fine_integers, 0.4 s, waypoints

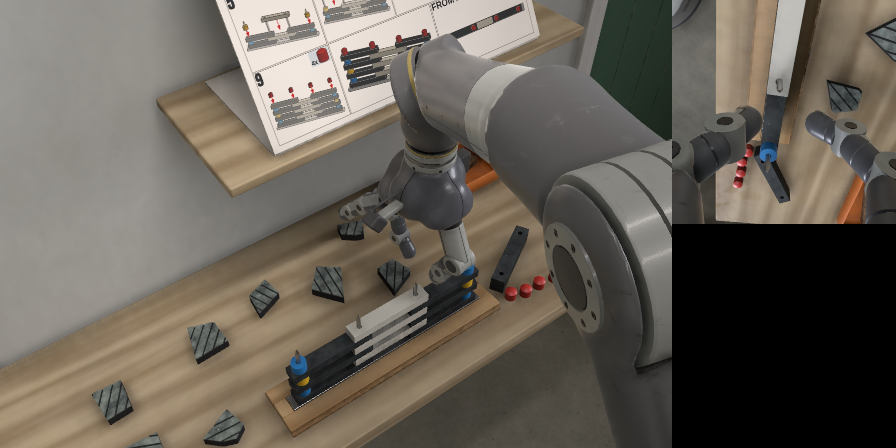R 642 73 160, 2 1 -100, 87 49 2, 33, tips 0 -29 176, 30 124 157, 0 27 178, -30 123 158. Base. Camera 64 249 847, 69 -7 -72, -17 -98 -6
64157,7340,16012,15768,27071,283,3335,0,-2933,17615,3034,12376,15747,0,2732,17810,-3034,12325,15837,0,0,0

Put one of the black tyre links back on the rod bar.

70678,-5036,14630,12644,28714,258,3359,0,-2920,17625,3034,12435,15687,0,2806,17805,-3034,12502,15657,-18,3,1
